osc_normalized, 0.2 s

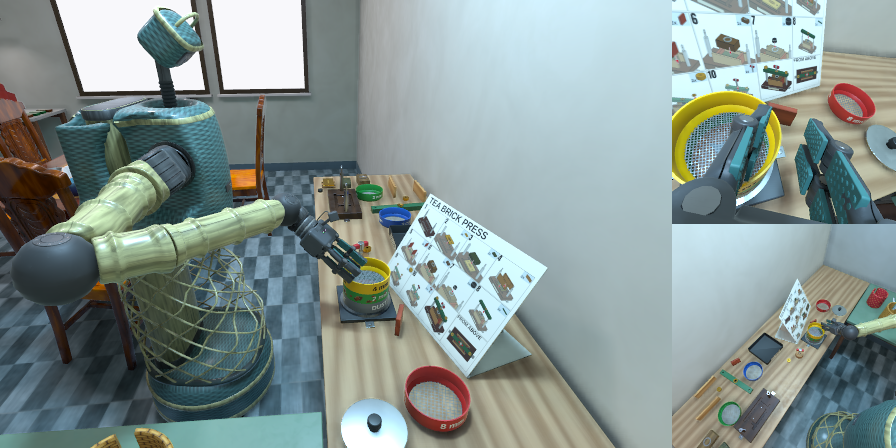R 646 -424 159, 77 -27 -58, -32 -95 1, 38. Camera 633 -1196 689, -4 89 -46, 100 4 -1

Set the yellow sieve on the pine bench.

[0.102, -0.032, -0.127, 0.015, -0.001, -0.015, 0.32]
